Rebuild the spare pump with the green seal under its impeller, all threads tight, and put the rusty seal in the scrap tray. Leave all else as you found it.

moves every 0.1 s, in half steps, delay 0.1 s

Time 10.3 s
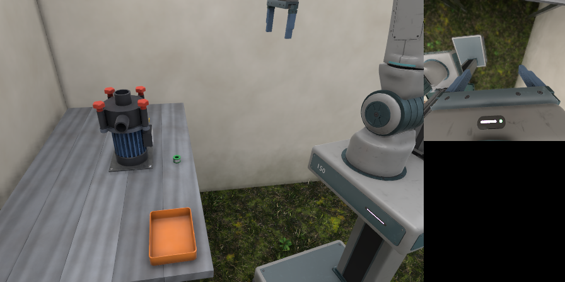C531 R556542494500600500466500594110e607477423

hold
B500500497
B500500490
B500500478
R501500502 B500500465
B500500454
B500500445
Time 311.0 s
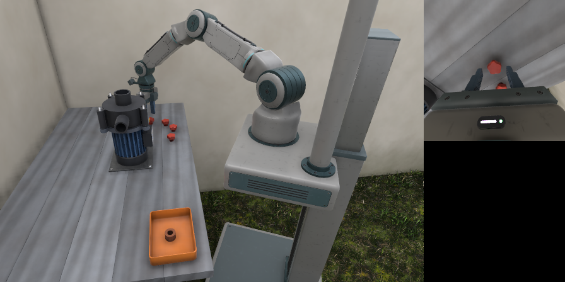C531 R427650550500600500536501593054e491542515

R500538498
R500528498
R500514500
hold
hold
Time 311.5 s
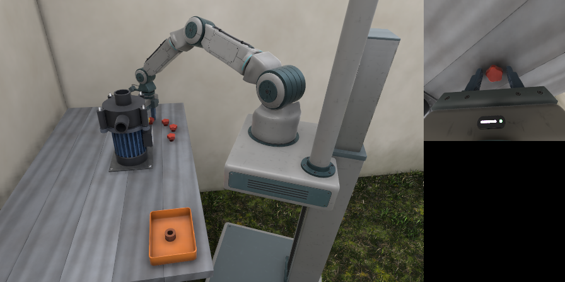C531 R427656550500600500536500593054e490547516

hold
hold
hold
R502500500500500500473
hold
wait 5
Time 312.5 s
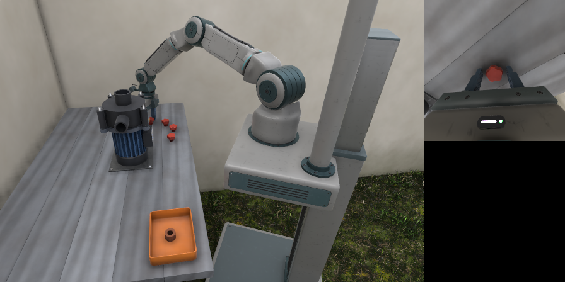C531 R428656550500600500536500593037e490546516

hold
R500496500500498500500
R500476500500490500500
R500452500500478500500
R502422498500450500500
R501402494500422500500
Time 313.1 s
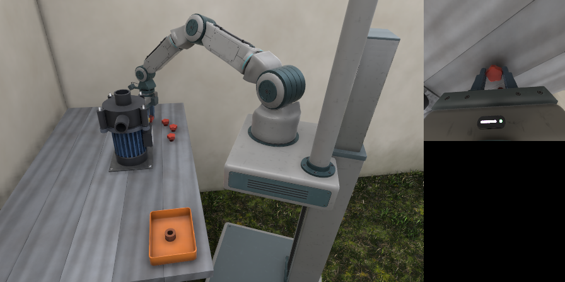C531 R428650550500600500526500597036e493541516

R501382487500400500500
R503374479500390500500
R505370470500386500500e553432498
R510374461500386500500
R510380446500384500500
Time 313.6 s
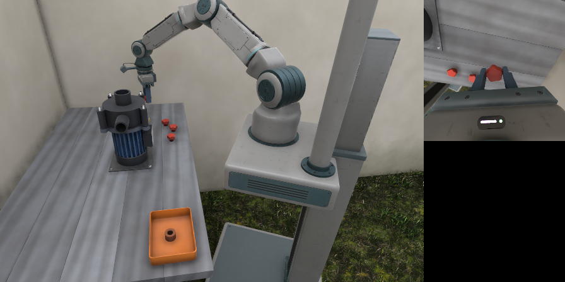C531 R428620545500600500441500581036e504524515

R512386434500384500500
R514398419500384500500
R518408408500384500500
R519424395498384500500e545452480
R521436386500386500500e539460483
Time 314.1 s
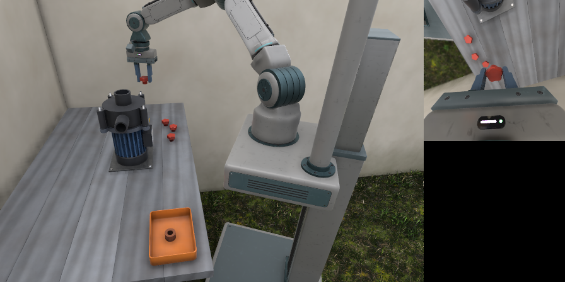C531 R432594526500600501400500493036e516508509

R522452380500386500500
R522464374500384500500
R523476369498384498500
R524486371498386498500
R523496376500390500500e498504502
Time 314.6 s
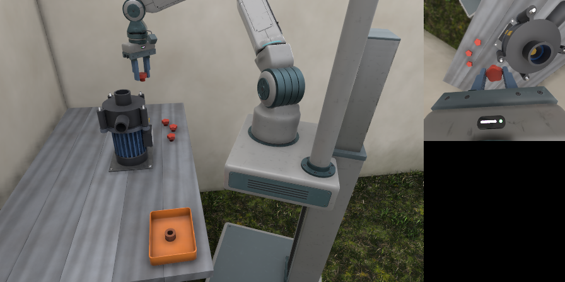C531 R438584495500600500453501412036e522501505

R522504380500394500500
R518510397498408500500
R514516417498424500500
R509524442498444500500e474530520
R506526464500460500500e474542531
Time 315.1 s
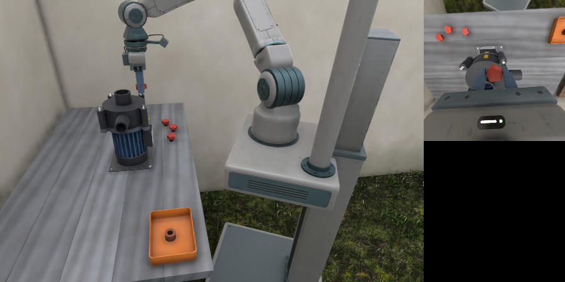C531 R442586469500600501531501405036e518505508

R503518485500478500500e483534526
Re494514512
hold
hold
hold
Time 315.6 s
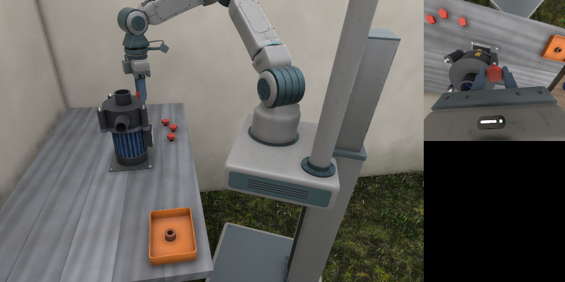C531 R443589465500600501544501410036e516509511

hold
R500508500
R500516500
R500522500
R500522500
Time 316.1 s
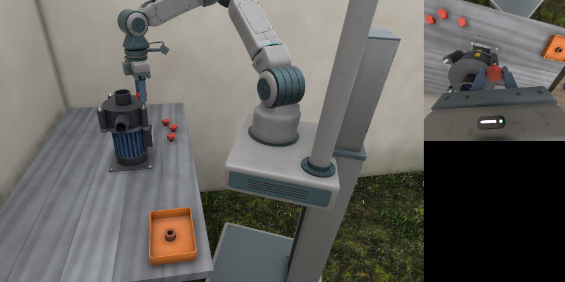C531 R443591466500600500544500410036e515510511

R500522500
R500520500
R500512500
hold
hold
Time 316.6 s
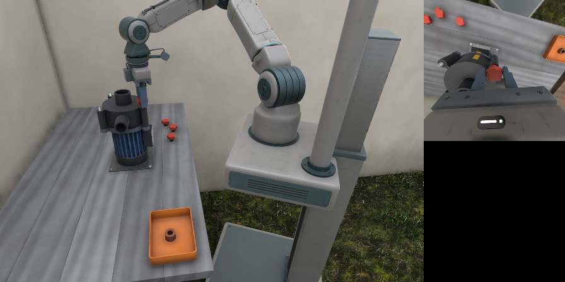C531 R443596466500600501544501410036e514512512

R496502501
R496504501
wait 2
R496504501500548500500
R496506501498596500500
R496506499498624500500
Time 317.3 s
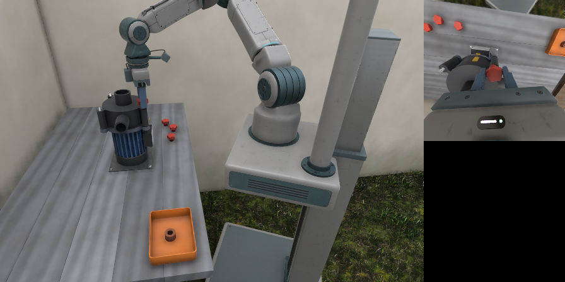C531 R443596466500600501515501401036e514508508

R498506498498628498500
R498506498498628498500
R498506498500628498500e501464451
R498506498500628500500
R498506498498628500500
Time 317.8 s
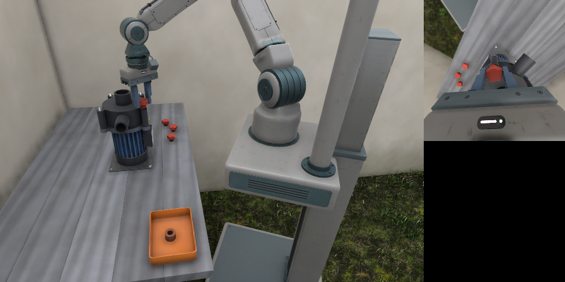C531 R443596466500600500419500441036e515497495

R498506498498628500500
R498506498500626500500
R498508498500626500500
R498508498498628500500e496484458
R498508498498628500500e495486462
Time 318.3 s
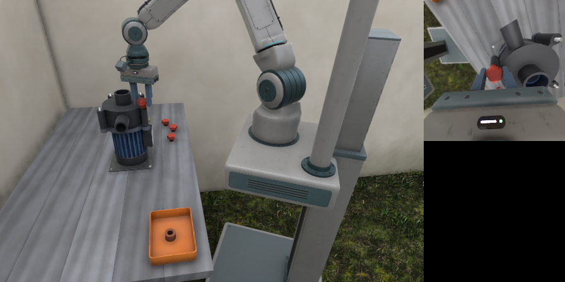C531 R443596466500600500411500545036e516490482

R498508498500628500500e493488463
R498508498500628500500
R498508498498628500500
R498508498500628500500
R498508498500628500500
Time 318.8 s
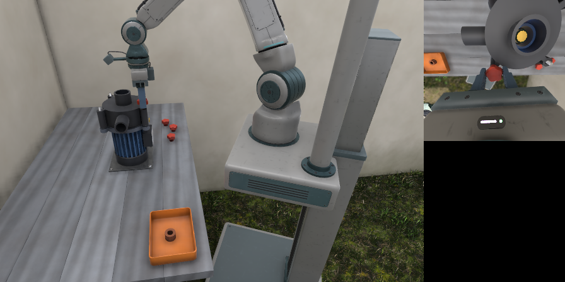C531 R443596466500600500499500600036e515487472

R498508498498626500500
R498508500500626500500
R498508500500628500500
R498508500500628500500e494500481
R498508500500628500500
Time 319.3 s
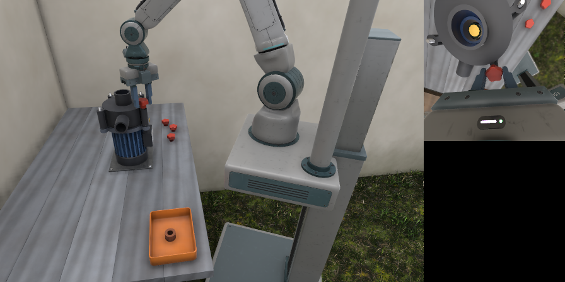C531 R443596466500600501588500547036e514485464

R498508500500628500500
R498510500500628500500
R498510500500628500500
R498510500500628500500
R500510500500628500500
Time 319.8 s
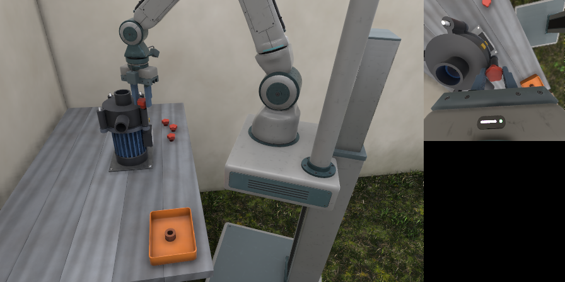C531 R443596466500600500582500443036e513485458

R500510500500626500500
R500510500500618500500
R500510500500580500500e494502493
hold
hold
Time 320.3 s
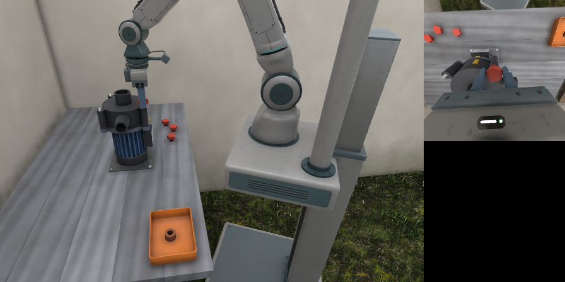C531 R443596466500600500518500402036e513485455

hold
R498500500
hold
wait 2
R498500500500500500511
hold
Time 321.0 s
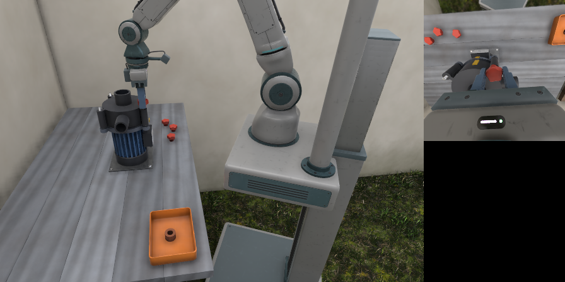C531 R443596466500600500518500402036e513485455

hold
hold
R502502500500482500500
R502506500500436500500
R500508500500394500500
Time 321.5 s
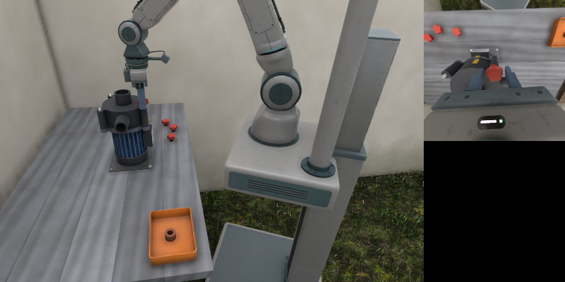C531 R443596466500600500535500406047e513485456

R500504500500374500500
R500500500500370500500
R500498500498370500500
R500498500498370500500
R500498500500372500500
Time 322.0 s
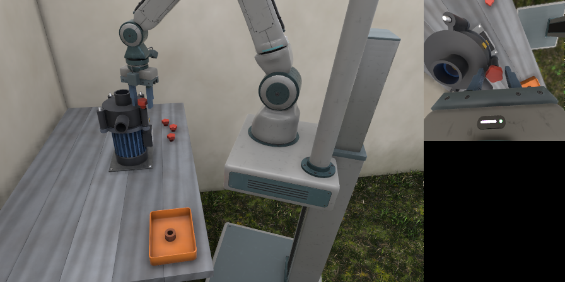C531 R443596466500600500600500490047e513485461

R500498500500372500500e505504530
R500500500500370500500
R498500502500370500500
R500500500500370500500
R500498498500370500500
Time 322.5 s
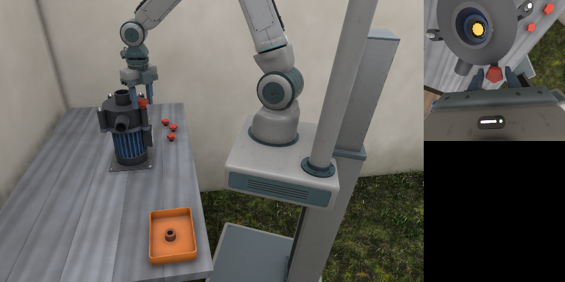C531 R443596466500600500552500585047e514486468

R500498500500370500500
R500498500500372500500e503508538
R500500500500372500500
R500500502498370500500
R500500500500370500500
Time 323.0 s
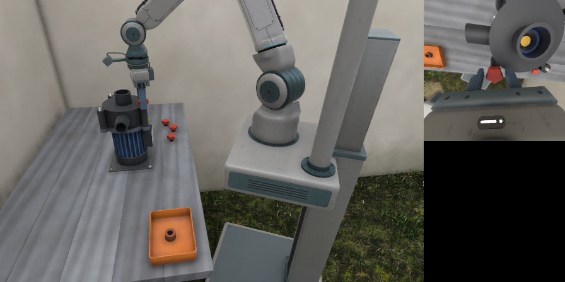C531 R443596466500600500445500584047e515488477

R500498500500370500500
R500498500500370500500e502520547
R500498500500372500500
R500500500500372500500
R500498498500372500500
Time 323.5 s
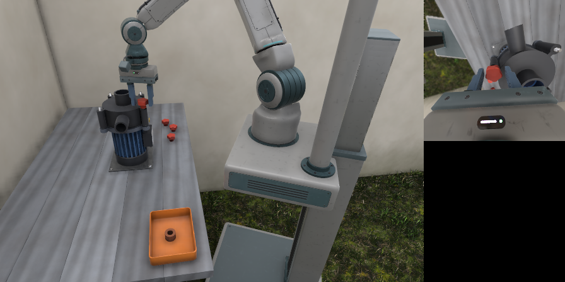C531 R443596466501600500401501487047e516493488

R500498500498370502500e499532560
R500498502498370502500
R500500502500370500500
R500500500500372500500
R500500498500372502500e495550557
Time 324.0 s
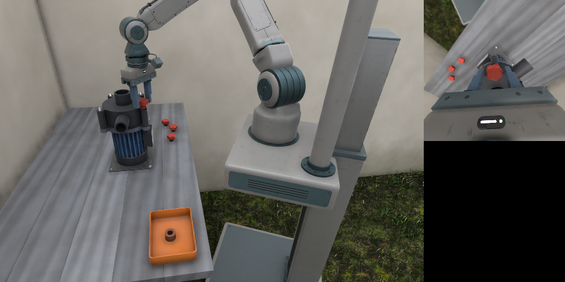C531 R443596465501600500470500405047e515502502

R500498502500390502500
R500500500500436500500
R498500498500478500479
R500500498
hold
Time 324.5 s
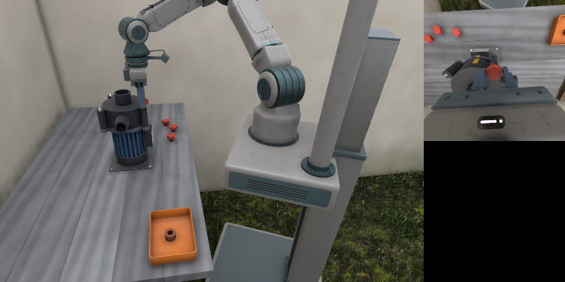C531 R443596466500600500520500402036e514508508

hold
R500500500500518500500
R500500500500564500500
R500500500500606500500
R500500500500628500500
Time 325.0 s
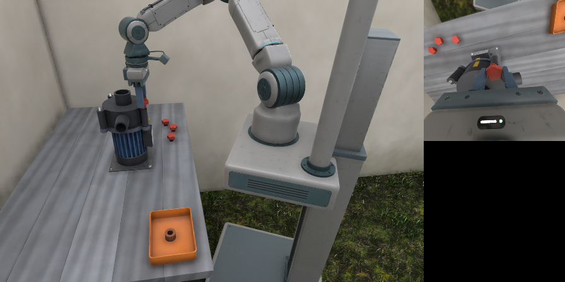C531 R443595466500600500481500402036e515503504

R502500498500630498500
R502500498500630498500e502464446
R500502498500628498500
R500502498500628498500
R499502496500630500500
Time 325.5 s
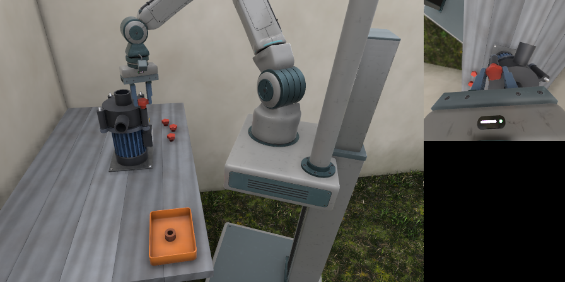C531 R443595466500600500403500474036e516493490

R499502496500630500500
R497502497498630498500
R497502497498630500500e495486460
R497502497500630500500
R495502497500628498500
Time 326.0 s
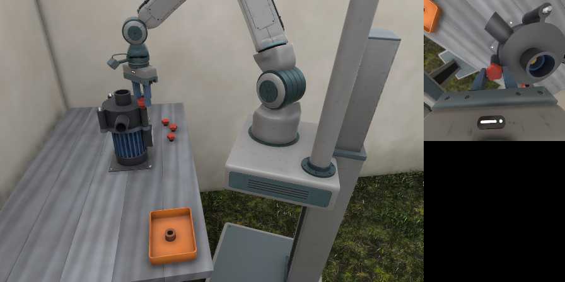C531 R444595466500600500436500577036e516488477

R495502497500628498500
R495502497500630500500
R493504497500630500500
R494504499498630500500e495498477
R494504499500630500500
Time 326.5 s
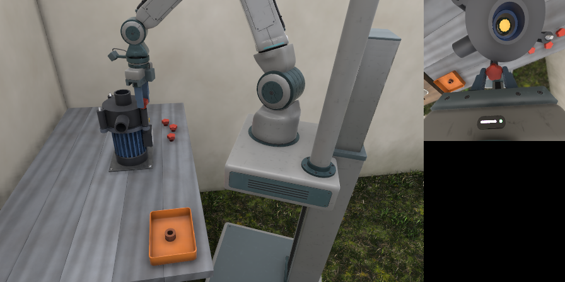C531 R444595465500600500541500591036e515486468

R494504501500630500500
R494504501500628500500
R497504503500628500500
R497504503500628500500
R497504503502630500500e494498483
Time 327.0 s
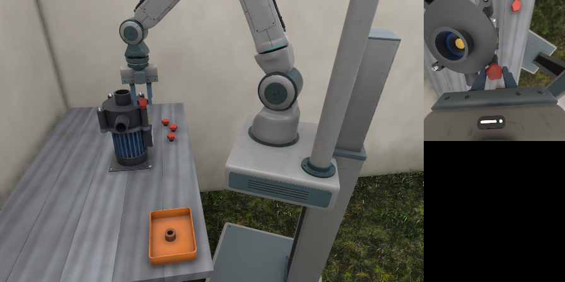C531 R443595465500600500600500503036e514485461

R499504504502630500500
R499504504500630500500
R501504504502630500500
R501504504502630498500
R502504502500610498500
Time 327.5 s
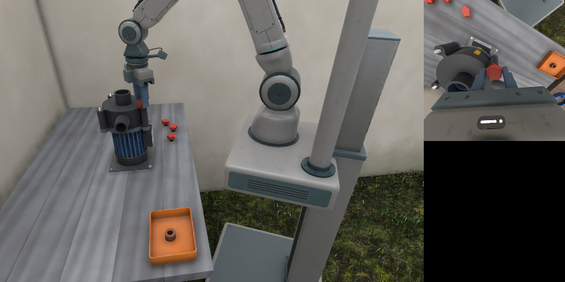C531 R443595465500600500545500411036e513485456

R502504502502564500500
hold
R502504502500504498500
hold
hold
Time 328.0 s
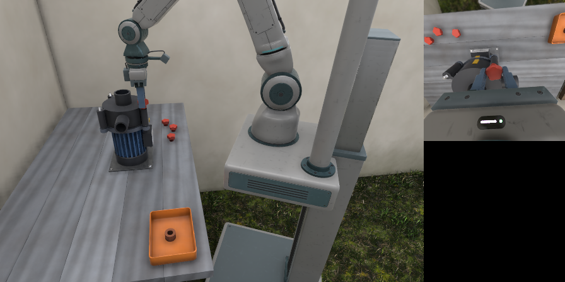C531 R443595465500600500517500401036e513485455

R502504502500498498511
hold
hold
hold
R502500500500496500500
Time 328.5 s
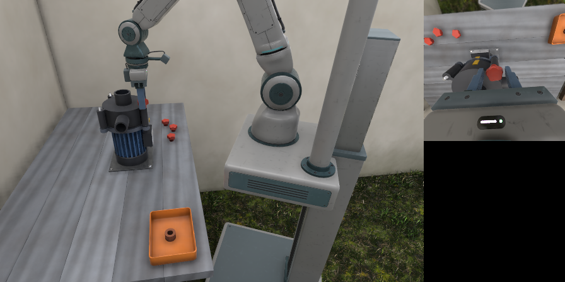C531 R443596466500600500518500402047e513485455

R500500500500458500500
R500500500500412500500
R500500500500380500500
R500500500500372500500e506500527
R500500500500370500500
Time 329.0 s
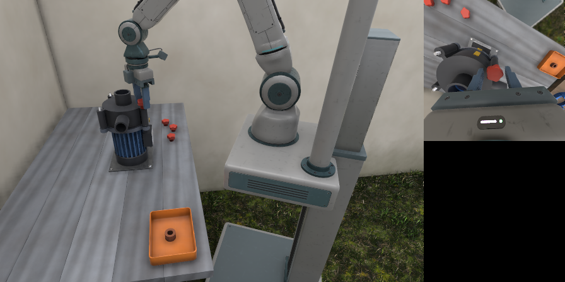C531 R443596465500600500579500438047e513485458

R500500502498370500500
R500500500498370500500
R500500500498370500500
R500500500500370500500
R500500500500372500500
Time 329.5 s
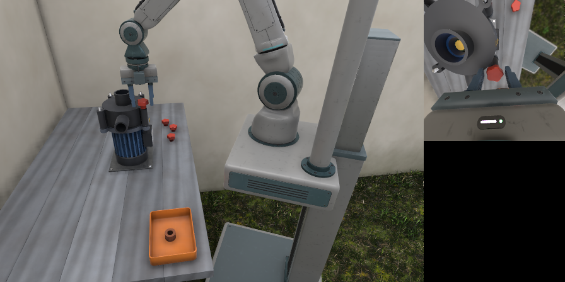C531 R443596466500600500589500545047e514485464

R500500500500372500500
R500500500498370500500e504506534
R500498500498370500500
R500498500500370500500
R500500500500370502500
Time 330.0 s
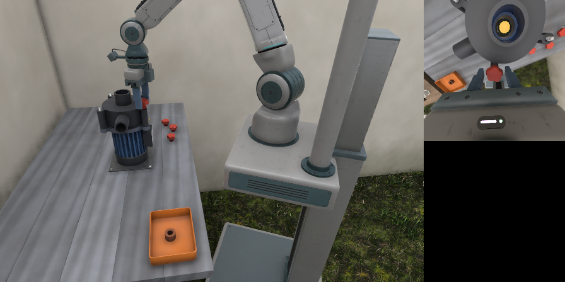C531 R443596466500600500498500600047e515487472

R500500498500370502500e503512540
R500500500500372500500
R500500500500372500500
R498500500500370500500
R500500500500370500500
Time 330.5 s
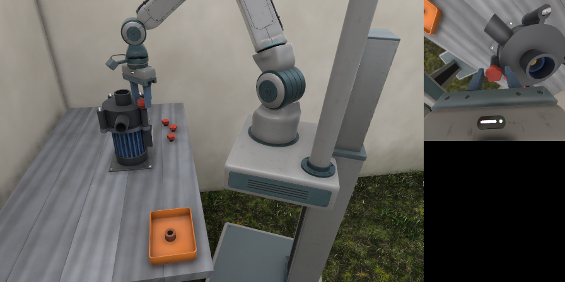C531 R443596465500600500409500542047e515490482

R500500502500370500500
R500500500500372500500e502528555
R500500500500372500500
R500500500498372500500
R500498500498370502500
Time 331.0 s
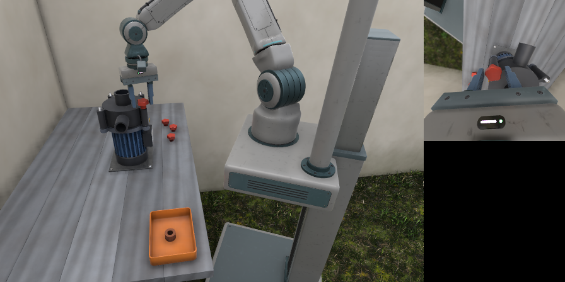C531 R443596466501600500423501436047e515497495

R500500500500370502500
R500500502500370502500
R498500500500374500500e493550557
R500500500500412500500
R500500500500460500479
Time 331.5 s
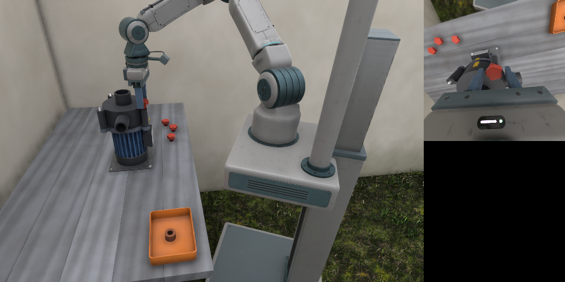C531 R443596466500600500516500401047e514507508

hold
hold
hold
R500500500500504500500
R500500500500540500500
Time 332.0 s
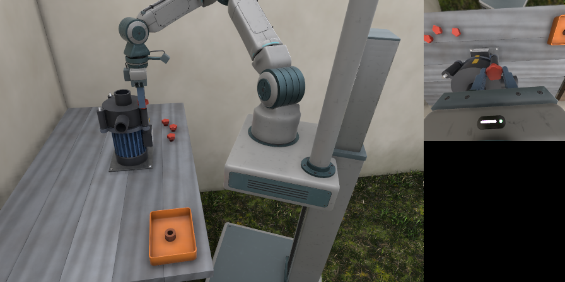C531 R443596466500600500519500402036e514508508

R500500500500588500500
R500500500500620498500
R500500500500630498500
R500500498500630498500e502460446
R500502498500630498500
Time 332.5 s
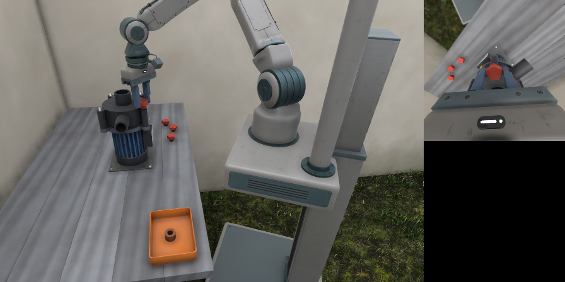C531 R443596466500600500432500427036e516498496

R500502498500630498500
R499502496500630498500
R499502496500628498500
R499502496500628498500e496482456
R497502497500628498500
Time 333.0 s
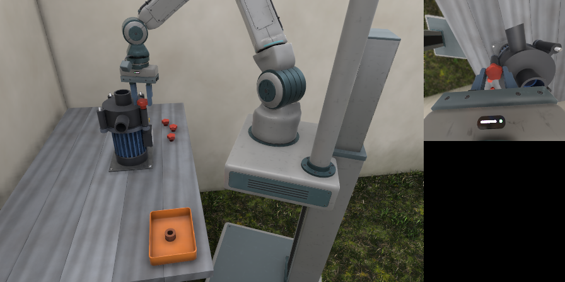C531 R444596466500600500405500530036e516490483

R497502497500630498500
R495502497500630498500
R495502497498630498500
R495502497498630498500
R495502497498630500500e494496473
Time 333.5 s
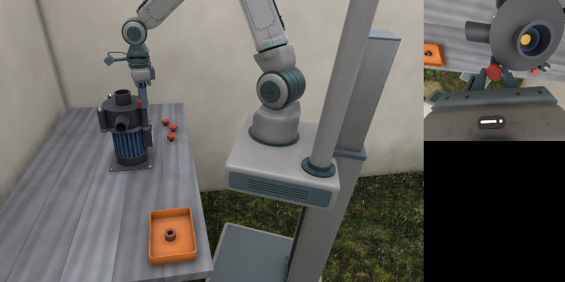C531 R444596466500600501486499599036e515486472

R494504499498628500500
R494504499498628500500
R494504499498630500500
R494504501498630500500
R496504501500630500500
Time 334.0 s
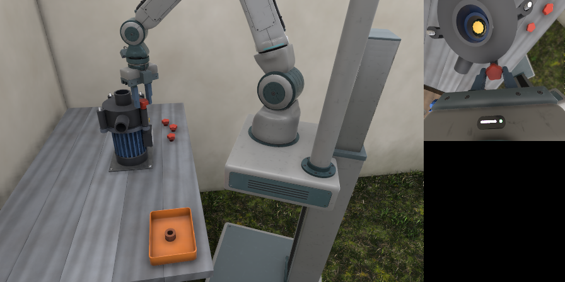C531 R444596465500600500583500555036e514485464

R497504503500630500500
R497504503500630500500e494500483
R498504502500628500500
R498504502500628500500
R501504504500630500500
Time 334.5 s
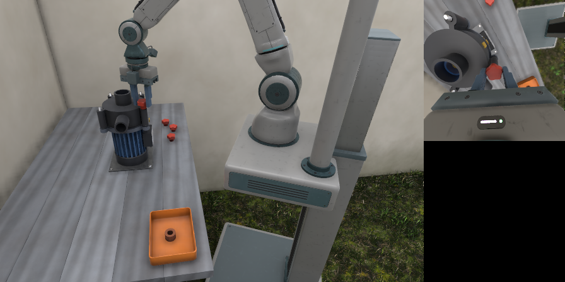C531 R443596465500600500586500449036e513485459

R501504504502630500500
R501504504502626500500
R502504502502590500500
R502504502502542500500
hold
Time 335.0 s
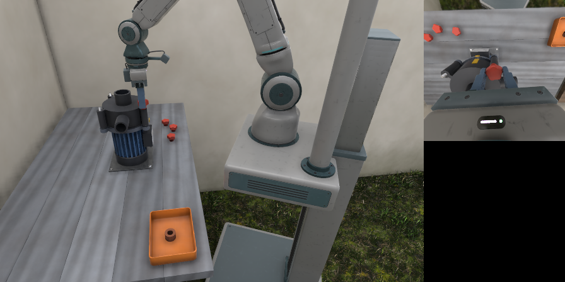C531 R443596465500600500518500402036e513485454

hold
R502504502502498500511
hold
R502502500500496500500
R502500500500462500500
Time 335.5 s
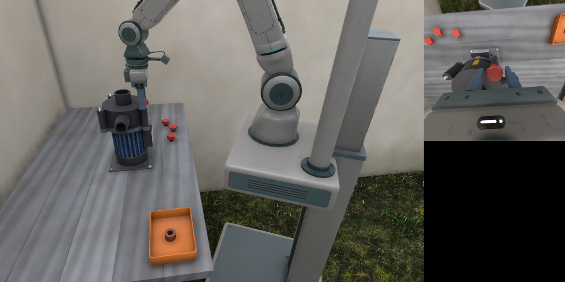C531 R443596466500600500518500402047e513485454

R500500500500416500500e503500520
R500500500500384500500
R500500500500376500500
R500500500500376500500
R500500500500378500500
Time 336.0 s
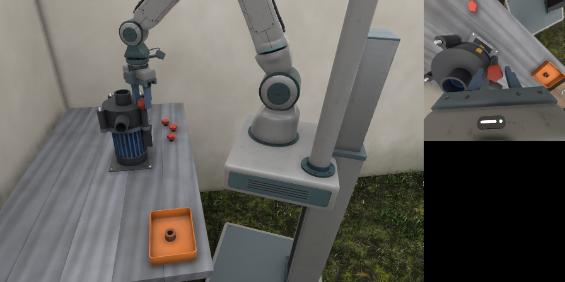C531 R443596465500600501589501454047e513485459

R498500500500378500500
R500500500500376500500
R500500500500376500500e503504530
R500500502500378500500
R500500502500378500500
